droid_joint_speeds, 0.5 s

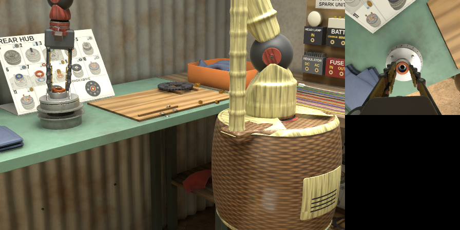R joints -45 22 25 71 2 57 66, 512 491 976, 4 8 -100, -38 -92 -9, 40. Torso joints 153. Base. Camera -975 1071 1306, 79 -55 -27, -57 -82 -1

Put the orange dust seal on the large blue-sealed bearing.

[-0.03, 0.13, -0.07, -0.12, -0.08, 0.21, 0.07, 0.74, 0.000, 0.000, 0.000, 0.000]
